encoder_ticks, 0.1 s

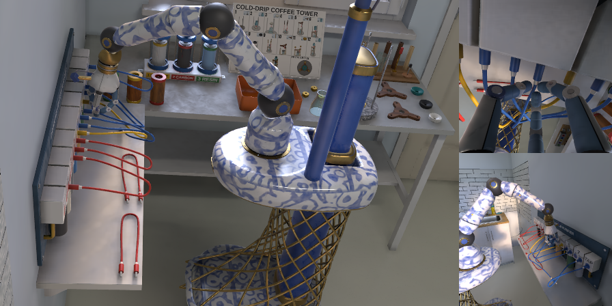R joints -15 36 -34 92 27 51 77, 589 -80 190, 15 0 -99, -27 -96 -4, 10, tips 0 -15 145, 10 6 144, -9 7 144. Torso joints 562. Base. Camera 508 1519 1253, -17 -79 -59, -98 11 14
1877,2461,1656,3094,2361,2632,2923,10,0,-15,145,10,6,144,-9,7,144,562,0,0,2048

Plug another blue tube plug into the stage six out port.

1868,2428,1668,3153,2356,2543,2861,34,0,-24,146,21,12,146,-24,13,147,562,0,0,2048
